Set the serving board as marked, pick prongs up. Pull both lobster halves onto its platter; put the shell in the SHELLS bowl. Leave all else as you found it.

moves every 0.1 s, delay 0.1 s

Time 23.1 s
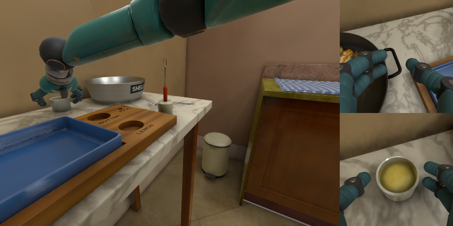C520 R406535373445562557572500570070t500456646i512544647m488543646e507481319 L394489251452564559578500563025t500522646i512479647m488479647e392490160 E454520

Rt500504500m500495500
Rt500504500i500495500m500495500
Rt500504500i500495500m500495500
Rt500505500i500495500m500495500
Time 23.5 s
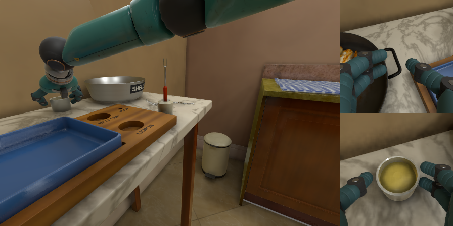C520 R406535373445562557572500570060t500460646i512538647m488537646e507481319 L394489251452564559578500563025t500522646i512479647m488479647e392490160 E454520

Rt500505500i500495500m500495500
Rt500505500i500495500m500495500
Rt500505500i500495500m500495500
Rt500500499i500494500m500501500
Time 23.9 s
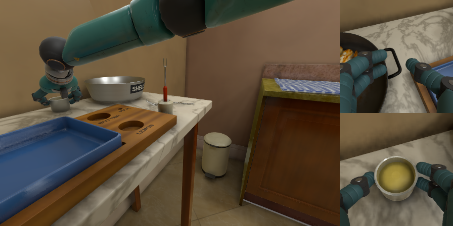C520 R406535373445562557572500570052t500464646i512533647m488533647e507481319 L394489251452564559578500563025t500522646i512479647m488479647e392490160 E454520

Rt500502500i500499500m500499500
Rt500506499i500497499m500496499
Rt500512498i500494498m500492499
Rt500513497i500491498m500491498
hold
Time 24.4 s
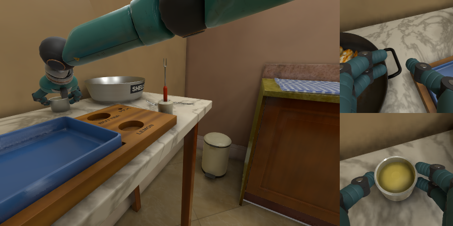C520 R406535373445562557572500570050t500465646i512532647m488532647e507481319 L394489251452564559578500563025t500522646i512479647m488479647e392490160 E454520

Ri500491498m500491498
hold
hold
R500495500
R500489499
